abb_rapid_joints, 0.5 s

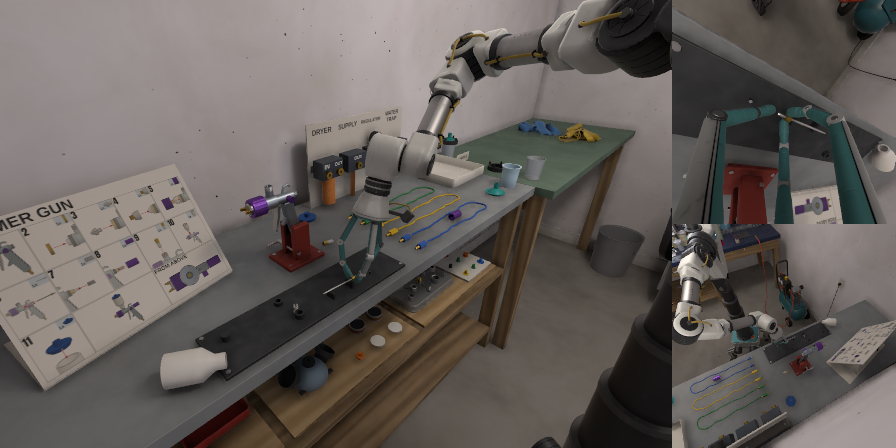R joints 24 86 -63 123 54 -45 23, 428 -406 31, 28 13 -95, 86 41 31, 16, tips 0 -21 199, 9 6 201, -10 6 201. Torso joints 502. Base. Camera 671 247 530, -26 -85 -46, -95 30 -2
MoveAbsJ [24.0,85.7,-62.7,123.5,54.4,-44.5,23.1], vmax, fine, tool0;
g_MoveTo 16.5;
Set_thumb [0.0,-21.4,199.2];
Set_index [9.4,5.9,201.2];
Set_middle [-9.8,5.7,201.2];
Set_torso [502.3];
Set_base [0.0,0.0,0.0];

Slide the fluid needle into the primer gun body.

MoveAbsJ [25.3,88.1,-61.2,126.0,57.3,-46.2,22.5], vmax, fine, tool0;
g_MoveTo 13.1;
Set_thumb [0.0,-21.6,199.3];
Set_index [-7.4,5.0,195.8];
Set_middle [7.1,4.3,195.8];
Set_base [0.1,-0.1,0.0];
